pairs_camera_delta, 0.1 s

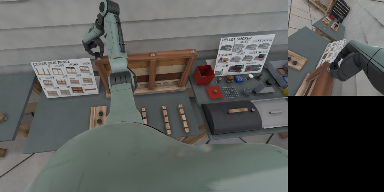R -273 -247 801, 0 50 87, -100 0 0, 15, tips 20 32 148, 21 79 150, 8 54 76, -13 52 68. Base. Head -24 60. Camera 1688, 0 -50 -87

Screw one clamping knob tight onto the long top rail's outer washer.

position x=+0 y=+5 z=+9 rotation rx=+0.1 ry=+0.0 rz=+0.0 grip=-15 thumb thumb_x=+1 thumb_y=+14 thumb_z=-3 index index_x=+2 index_y=-13 index_z=-3 middle middle_x=+0 middle_y=-1 middle_z=+0 ring ring_x=+0 ring_y=-1 ring_z=+0 | base forward=+0 left=+0 turn_left=+0.0
